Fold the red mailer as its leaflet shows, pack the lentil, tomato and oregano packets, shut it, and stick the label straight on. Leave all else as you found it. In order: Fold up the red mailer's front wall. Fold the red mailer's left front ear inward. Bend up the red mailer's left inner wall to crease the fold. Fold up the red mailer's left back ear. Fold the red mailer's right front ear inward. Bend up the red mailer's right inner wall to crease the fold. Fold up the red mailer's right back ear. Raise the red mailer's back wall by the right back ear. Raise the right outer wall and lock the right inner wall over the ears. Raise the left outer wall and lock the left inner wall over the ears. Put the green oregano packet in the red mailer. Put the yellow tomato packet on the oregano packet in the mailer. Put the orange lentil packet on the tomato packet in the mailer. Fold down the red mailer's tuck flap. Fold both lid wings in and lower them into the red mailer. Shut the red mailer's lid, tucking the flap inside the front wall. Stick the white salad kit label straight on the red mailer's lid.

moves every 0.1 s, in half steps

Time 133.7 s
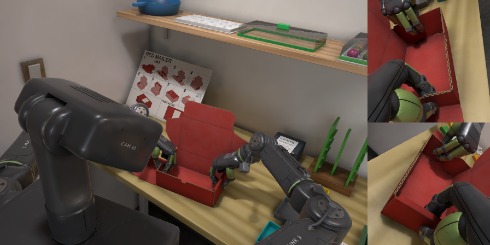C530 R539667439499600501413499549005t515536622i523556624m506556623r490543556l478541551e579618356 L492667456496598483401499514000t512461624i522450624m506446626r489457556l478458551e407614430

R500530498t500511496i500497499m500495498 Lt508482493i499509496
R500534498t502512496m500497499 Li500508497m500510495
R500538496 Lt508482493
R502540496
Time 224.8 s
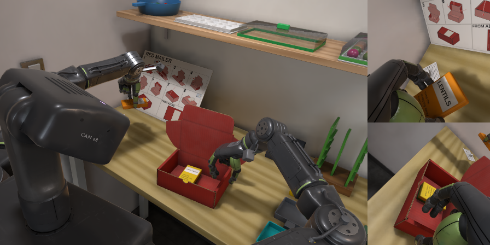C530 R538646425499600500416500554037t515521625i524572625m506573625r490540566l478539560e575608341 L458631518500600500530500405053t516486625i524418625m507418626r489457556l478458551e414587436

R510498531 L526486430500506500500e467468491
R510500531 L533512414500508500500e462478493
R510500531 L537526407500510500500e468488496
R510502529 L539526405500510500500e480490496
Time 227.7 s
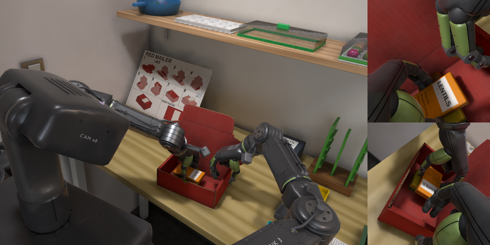C530 R541657437499600500416499554037t515521625i524572625m506573625r490540566l478539560e569613351 L514664451500600500452500412053t515486625i524418625m507418625r489457556l478458551e428592434

hold
L496502498
R496498500
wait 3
L498498498
hold
hold
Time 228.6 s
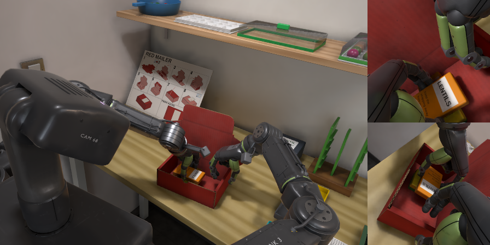C530 R540657437499600500416499554037t515521625i524572625m506573625r490540566l478539560e569613351 L514664451500600500452500412053t515486625i524418625m507418625r489457556l478458551e428592434

hold
L498498498
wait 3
R498502498t500506500i500496501m501496501 L496500498t500490499i499505500m500504499
R498508496 L496502498t500497500i500501500m500501500
R498514496500500498500t500506500i500495500m500495500 Lt500501500i500499500m500499500
R496520498t500505500i500493500m500494500 L498496500t500504500i500497500m500497500
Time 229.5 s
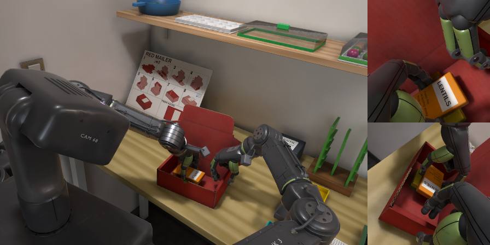C530 R540658437500600500416500554027t515527625i524568626m507569626r490540566l478539560e569614351 L514664451500600500452500412055t515487625i524417625m507417625r489457556l478458551e428592434

R496524498t500505500i500493500m500494500 L496484500t500507500i500495500m500495500
R498524498t500505500i500494500m500495500 L496466500t500510500i500492500m500492500r500500503l500500503
R498518496t500505500i500493500m500494500 L490444495502500500500t500507500i500496500m500496500r500502506l501502505
R498514496t500505500i500493500m500494500 L485426491t500503500r500501504l501503506
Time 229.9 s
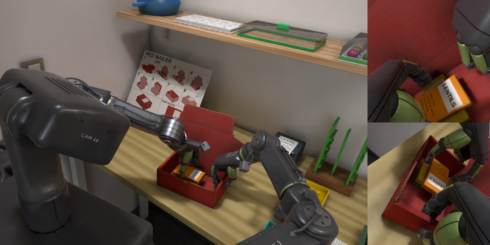C530 R540664436500600500416500554014t515532625i524561626m506562626r490540566l478539560e569617351 L513658451500600500452500412071t515496625i524410626m507410625r490458559l478458554e426588434

R496508498t500505500i500493500m500494500 L475412486506500496500r500502505l500501503e469450492
Rt500505499i499498499m500494499 L469404482510500495500r500501504l500500502e461442487
Rt500502499i499497499m500498499 L467396479513500493500r500502503l500500502
R500500498t502518493i498490496m499492496r500500498l501500498 L470396478515500491500r500500502
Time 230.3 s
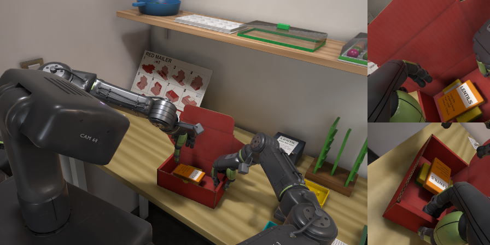C530 R540665436500600500416500554007t515535625i524556626m507557626r490540566l478539560e569617351 L508638448504600507452508413071t515496625i524410625m507410625r490460564l478460558e418577432

Rt504533484i496482493m499486492r500500497l501500497 L475396484515504489500r500500502
Rt506542476i495477489m498480488 L486398495515508487500l501500501e459462483
Rr500500497l501500497 L503402510516514481500e465474487
R498500498r500500497 L520408524516520477500e470492496
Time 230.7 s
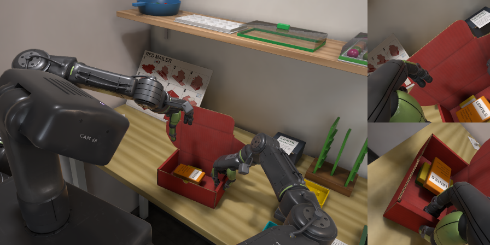C530 R540665436500600500416500554003t515538624i523555626m507556625r490540563l479539557e569617351 L506616447515597518449523417071t515496625i524410625m507410625r490460566l479460559e408569428

R498504500l501501497 L529420536516518477500l500501501
R498508500r500500497 L531438545514512479500
R498512498 L530468548509498485500
R498518498r500501497l500500498 L528494550507486489500
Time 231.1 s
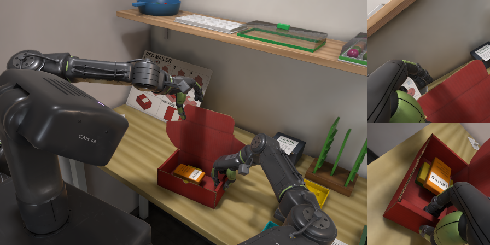C530 R540665436500600501416500554003t515538624i523555626m507556625r490540560l479540554e569618351 L513602456531592525447538424071t515496625i524410625m507410625r490460566l478461560e407570429

R498520498 L523506542505482492500
R500520498 L514506531502486494500e524502500
Rr500501498l500501499 L505502516
R498522498
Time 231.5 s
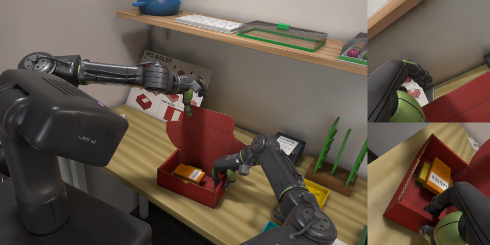C530 R540665436500600501416499554003t515538624i523555626m507556624r490541558l479540552e569618351 L517603463532590530456542421071t515496625i524410625m507410625r490460566l478461560e413571429

hold
Rr499501499l500501499
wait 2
L500500502
L500502504
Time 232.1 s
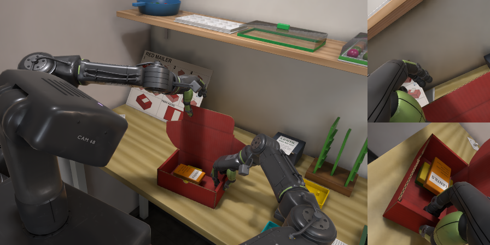C530 R540665436500600501416499554003t515538624i523555626m507556624r490542556l478542551e568618351 L517604463532590530456542421071t515496625i524410625m507410625r490460566l478461560e413571430

hold
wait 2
L500500502t500497500i500505500m500505500
L502504502
L504508502m500505500
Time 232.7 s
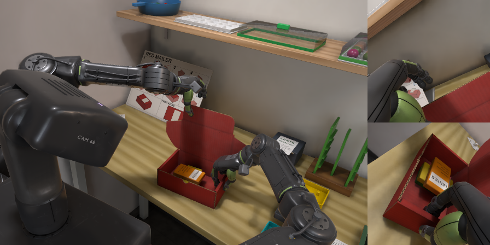C530 R540665436500600501416499554003t515538624i523555626m507556624r490542556l478542551e568618351 L517604464532590530456542421065t515494625i524414625m507414625r490460566l478461560e413572430

L504510504t500497500i500505500m500505500
L504512506i500505500m500505500
L504514504t500497500i500505500m500505500
L504514504500498500500t500497500i500505500m500505500
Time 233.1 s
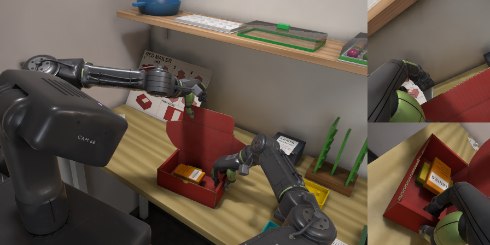C530 R540665436500600501416499554003t515538624i523555626m507556624r490542556l478542551e568618351 L518607465532590530456542421057t515491625i524419625m507419625r490460566l478461560e414574430

L504512504t500497500i500505500m500505500
L504512506t500497500i500505500m500505500
L504512504t500496500i500505500m500505500
L504512504t500496500i500505500m500505500
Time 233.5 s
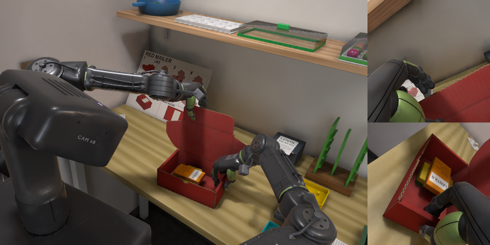C530 R540666436500600501416499554003t515538624i523555626m507556624r490542556l478542551e568618351 L519610466532590530457542420047t515488625i524425626m507425625r490460566l478461560e416575431

L504512504t500495500i500505500m500505500
L502512504t500495500i500505500m500505500
L502510504t500495500i500505500m500505500
L502506504500500498500t500495500i500506500m500505500
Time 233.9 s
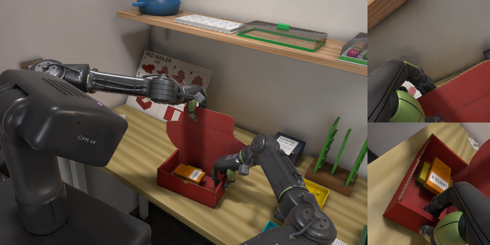C530 R540665436500600501416499554003t515538624i523555626m507556624r490542556l478542551e568618351 L520613467532590530457542420036t515482625i524431626m506432625r490460566l478461560e417577432

L500502502t500494500i500506500m500505500
Lt500494500i500506500m500506500
Lt500494500i500506500m500506500
Lt500494500i500506500m500506500
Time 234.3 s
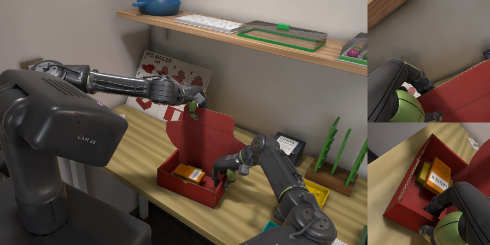C530 R540665436500600501416499554003t515538624i523555626m507556624r490542556l478542551e568618351 L521613467533590530457542420022t515476625i524439626m506438626r490460566l478461560e416577432

Lt500493500i500506500m500506500
Lt500493500i500506500m500506500
Lt500493500i500506500m500506500
Lt500493500i500506500m500506500
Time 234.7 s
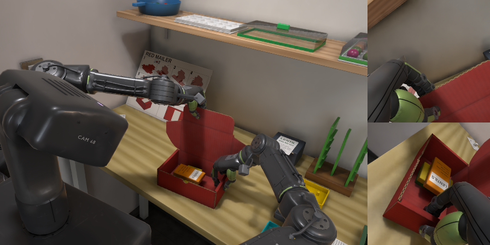C530 R540665436500600501416499554003t515538624i523555626m507556624r490542556l478542551e568618351 L521613467533590530457542420007t516468625i524445626m507446626r490460566l478461560e416577432

Lt499493499
L498500498506500498500t499497499m500501499
L496502498512500495500t501482493i497511495m499507495r500500498l501499498
L494504496519500489500t504467484i494518491m498514491r500500497e492504503
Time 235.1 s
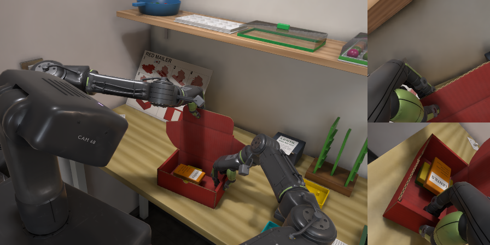C530 R540665436500600501416499554003t515538624i523555626m507556624r490542556l478542551e568618351 L520613466534588534458547422001t515465625i524448626m506450625r490460566l478461560e416577432

L494504494523500488500t506456475i493523488m498519488l501499497
L495502492527500486500t506458476i493520490r500500497l501500497
L495504490529500484500i491518491r500500497
L493504491529500484500i493520489l500500498
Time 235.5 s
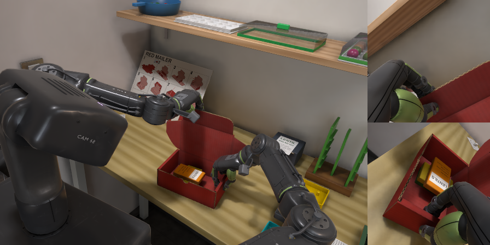C530 R540665436500600501416499554003t515538624i523555626m507556624r490542556l478542551e568618351 L520614465542576549464564432000t515463624i523450625m506451624r490460562l479460556e414581434

L493504491529500484500i494521489r500500497l500500498
L493504491529500484500e506524506
L493506489531500484500r500499497l500499498e508524507
L493508489531500484500e511528507
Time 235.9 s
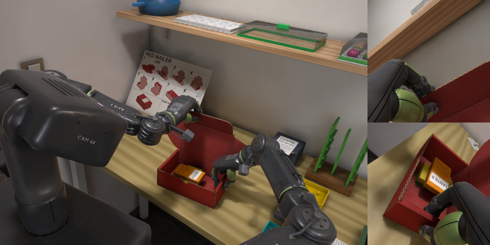C530 R540665436500600501416499554003t515538624i523555626m507556624r490542556l478542551e568618351 L518615463550560563471580447000t515463624i524450625m506451624r490460559l479460554e414586435

L493508489531500484500r500499498l500499498
L491512487531500484500
L491516487529500484500r500499498l500499498
L491520485529500484500
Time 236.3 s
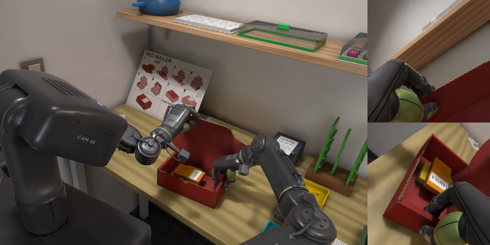C530 R540665436500600501416499554003t515538624i523555626m507556624r490542556l478542551e568618351 L517616461555542572480591463000t515463624i524450625m506451624r490459558l478459552e417593437

L491526485529498484500e524538504
L493526489523498488500t506460477r500498499e522528502
L496522494515500493500
Lt506461477m498519487
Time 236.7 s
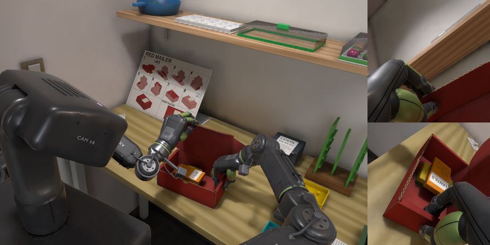C530 R540665436500600501416499554003t515538624i523555626m507556624r490542556l478542551e568618351 L515620457559521578490598481000t515462624i524450625m506450625r490457556l478458551e420599437

L500510502502500500500
hold
hold
L500500502500500500500
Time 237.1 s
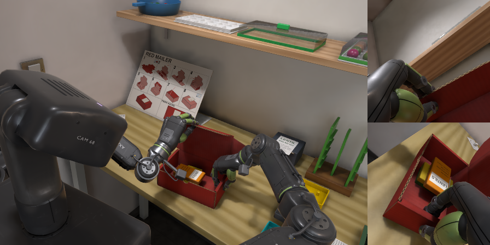C530 R540665436500600501416499554003t515538624i523555626m507556624r490542556l478542551e568618351 L515620457559520578491598482000t515461624i524450625m506450624r490457556l478458551e421600437

hold
hold
L500502502
L500500500500500500500
hold
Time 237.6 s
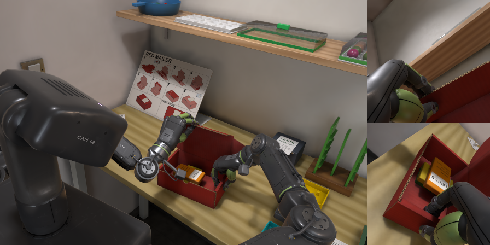C530 R540665436500600501416499554003t515538624i523555626m507556624r490542556l478542551e568618351 L515620457559520578491598482000t515462624i524450625m506450624r490457556l478458551e420600437

L500500502
hold
Lt506462479i494520490
Lt502481493i497510496m499509495
Lt500501500i500499500m500500501
Lt500502500i500498500m500498500
Lt500504500i500496500m500496500
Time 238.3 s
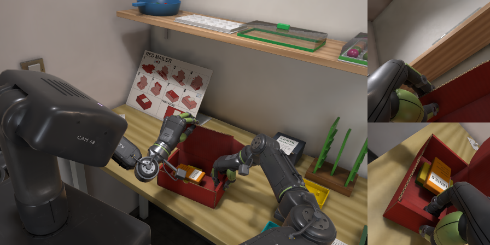C530 R540665436500600501416499554003t515538624i523555626m507556624r490542556l478542551e568618351 L515619457559519578491598482002t515464624i524446626m507447625r490457556l478458551e420599437

Lt500511500i500487500m500487499r500502502l500501502
Lt500522500i500478499m500475499r500501504l500501503
Lt500515500i500478498m499478500r500502507l501502506
Li498479496m500488500l501501504
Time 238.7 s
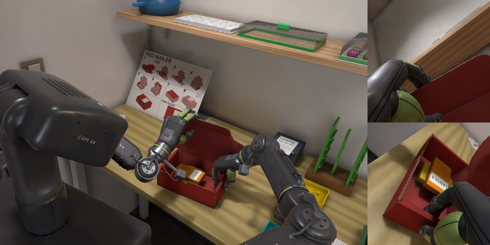C530 R540665436500600501416499554003t515538624i523555626m507556624r490542556l478542551e568618351 L515620457559520578491598482042t515482624i524424625m506424625r490459561l478460555e420600437

Li498488497r500500504l500500503
Li500501501m500501501r500500502l500500502
Li501507502r500500502
Li501508502
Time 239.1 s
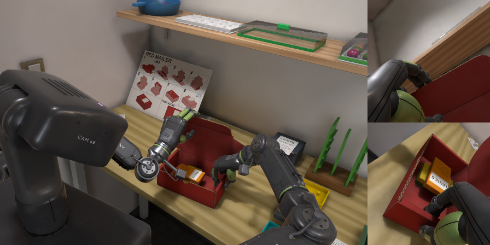C530 R540665436500600501416499554003t515538624i523555626m507556624r490542556l478542551e568618351 L515620457559519578491598482044t515482624i524421625m506424626r490459564l478460558e420600437

L500502500i500505501m500501500r500500502l501500501
L500508502498498502500i500505501r500501501
L500508502494498504500r500501501l500500501
L496506498492500505500i500504500
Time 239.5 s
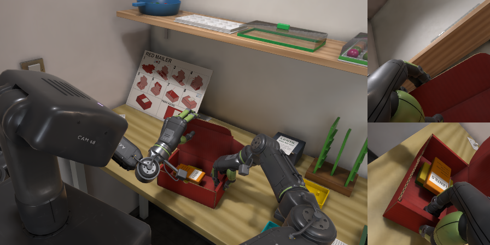C530 R540665436500600501416499554003t515538624i523555626m507556624r490542556l478542551e568618351 L515621457558523578490597480043t515482624i524423626m506425626r490460566l479460559e421600437

L494506494487502507500l500501501
L494506494485502507500i500505500
L494506496483502509500
L492506493483500509500i500504499e490486499
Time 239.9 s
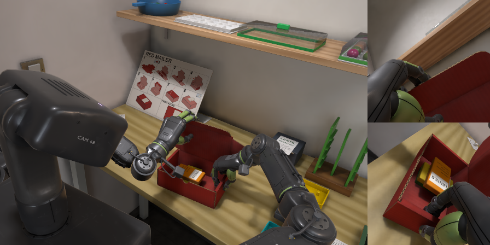C530 R540665436500600501416499554003t515538624i523555626m507556624r490542556l478542551e568618351 L515623456558533575484594471042t515482624i524425626m506425626r490460566l479461560e418599438

L493506491483500507500e490484499
L494506494483502507500
L494506494483502509500
L492506493483502509500
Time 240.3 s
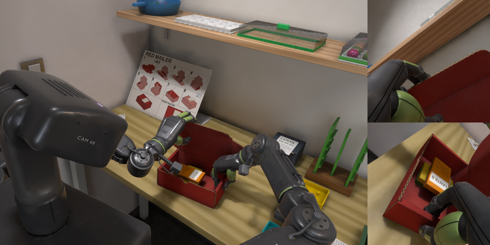C530 R540665436500600501416499554003t515538624i523555626m507556624r490542556l478542551e568618351 L513624454556546569478588459043t515482624i524424625m506423626r490460566l479461560e415596438

L492510493483502509500
L494512496485502507500i499505499m500502499
L496518498487502507500i498507500m500504499
L496528500490500505500i498508499r499499501e502504500
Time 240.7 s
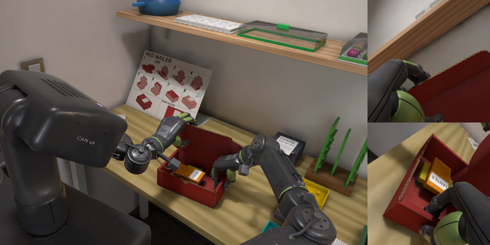C530 R540665436500600501416499554003t515538624i523555626m507556624r490542556l478542551e568618351 L512626452554554564474583451046t515482624i524421626m507420626r490460565l479461560e413595438

L498536502i499510499m500508498r499499502e504508502
L501540508i499509499
L503540512i499507499m499506499
L505538514i499505500
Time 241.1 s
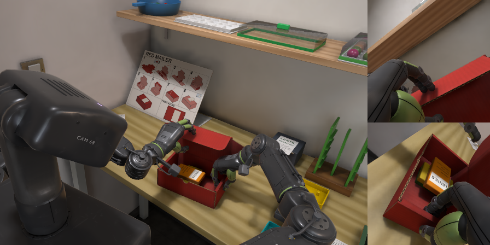C530 R540665436500600501416499554003t515538624i523555626m507556624r490542556l478542551e568618351 L512632452554555564474583450041t515482624i523429625m507423625r490460567l478461560e414597438

L507536519i500502500m499507499r501500499
L508532523i501496501m499508499
L510528525i501494500m499508499e508510501
L512522527e506506500
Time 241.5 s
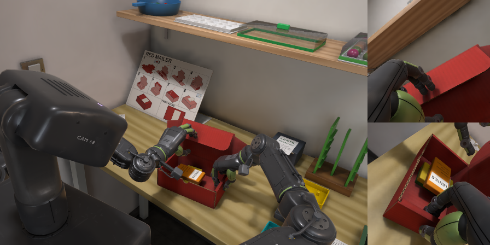C530 R540665436500600501416499554003t515538624i523555626m507556624r490542556l478542551e568618351 L514638457554556563473582450040t515482624i524427625m506428624r491460566l479461560e416601438

L512516527i500497500e506506500
L514512527m500502500
L512506523m501500501
L507504517m501499501
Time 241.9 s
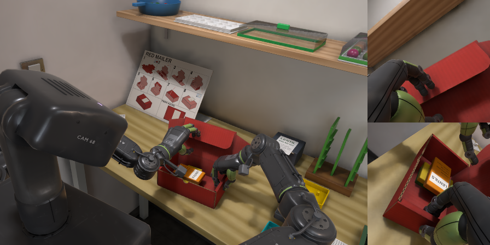C530 R540665436500600501416499554003t515538624i523555626m507556624r490542556l478542551e568618351 L517640462553556563473582450040t515482624i523425625m506429624r491460566l479461560e417602438

L503500510m501498501
L502500504m500497501
L496502494m500496501
L491504483m500496502
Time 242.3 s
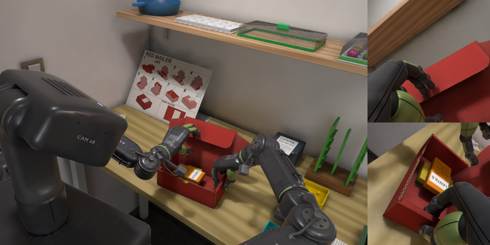C530 R540665436500600501416499554003t515538624i523555626m507556624r490542556l478542551e568618351 L517640461554556563473582450041t515482624i523425625m506426625r491460566l479461560e417603438

L484504473m500497501e492498501
L479502462m500498501e492496501
L477496456e496494500
L477490456
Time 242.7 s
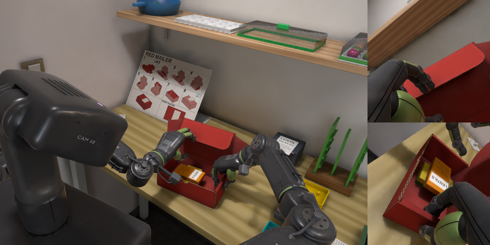C530 R540666436500600501416499554003t515538624i523555626m507556624r490542556l478542551e568618351 L512640453554556563473582450043t515482624i523425625m506423626r491460566l479461560e416602438

L475484460498502502500m500501500
L471478466494502500500
L457472485484506501500m500501499e442470499
L439462511470512502500e394454490
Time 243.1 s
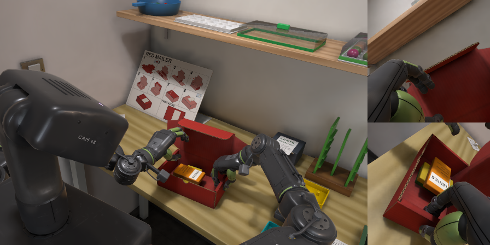C530 R540665436500600501416499554003t515538624i523555626m507556624r490542556l478542551e568618351 L505635447555562556470577444042t515482624i523425625m506425626r491460566l479461560e409599438

L423456532458516503500e347452476
L414458543450518504500e333458457
L425460540454518502500e364466449
L446470530466514501500e409478457
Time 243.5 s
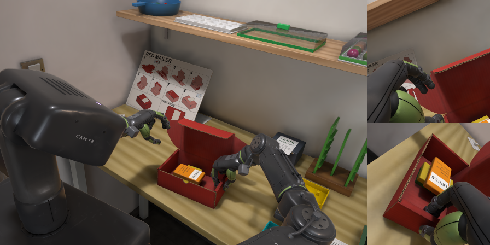C530 R540665436500600501416499555003t515538624i523555626m507556624r490542556l478542551e568618351 L488627455558577526461555426042t515482624i523425625m506425625r491460566l479461560e378590431

L473482516480508500500e454488474
L492494505
hold
hold
hold
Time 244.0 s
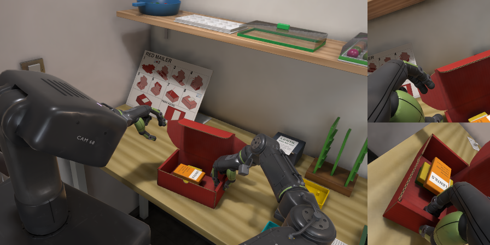C530 R540666436500600501416499554003t515538624i523555626m507556624r490542556l478542551e568618351 L486626456559578520459550424042t515482624i523425625m506425625r491460566l479461560e372588428

L500498500
R500520498t504530486i497484493m498486493r500501500 L500498502
R500518498t501509497i499495498m499496498 L497500508496502502500
R498516498t500499500i500501500m500501500r500499500 L495500516490504501500
R500512498t500497500i501503500m500503500r500499500 L490500523486508503500
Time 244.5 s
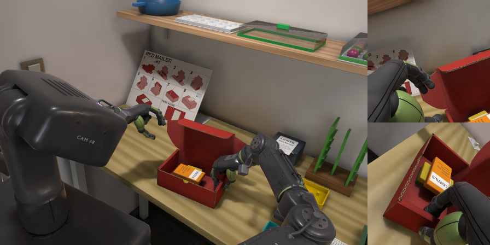C530 R540666436500600500416500554007t514535624i523556626m507557624r490542556l478542551e568618351 L485626458558580515457546422042t515482624i523425625m506425625r491460566l479461560e371588427

R500504498t500496500i500507500m501506500 L488500529482510505500
R498488498t501483500i501520500m500519501r500498503l501498503 L486496531480510504500
R498480496t500481500m499517501r500499506l500498505 L486496529480510504500e505472492
R498472496t500487500i501512500m499511501l500499504 L486496527482510505500e508478497
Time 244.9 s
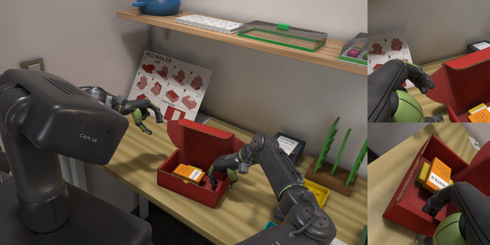C530 R540664437500600500416500554040t515519624i524574626m507574625r490540560l478540554e569618351 L482627465556583498449533420042t515482624i523425625m506425625r491460566l479461560e370583425

R498466496t500496500r500500503l500500502 L488498527482510505500e512480499
R500458498r500500502l500500502 L488498531482508505500e512496505
R500452498r500500502 L487498533482508505500e507528515
R504448496498504502500t500501500r500500502 L488498531480510504500
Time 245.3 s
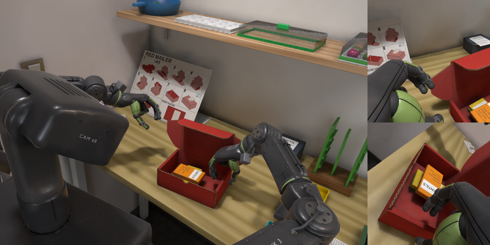C530 R540655436500600500416500555042t515518624i524575626m507575626r490540563l478540557e569614351 L480626472553583484444520420042t515482624i523425625m506425625r491460566l479461560e372583426

R509450491496514504500r500500502l501500502 L486500531478512502500
R519452483493528508500r500500502 L492500529478508496500
R532458476491542513500r500500502 L502502528479502492500
R538460473491550515500l500500501e527482456 L514502529477496486500
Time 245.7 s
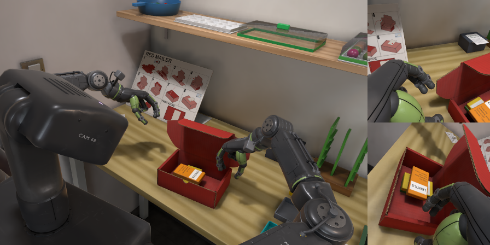C530 R545646433492600495432498573042t515518624i524575626m507575626r490540565l479539559e572610346 L479627479554577468441508420042t515482624i523425625m506425625r491460566l479461560e375591430

R540462471489554515500e526480450 L524504530477490480500
R538462473489554517500e522480456 L526506530478486478500
R538464475488554519500e520484453 L524508530478486478500
R536466481492552521500 L520504526481488481500
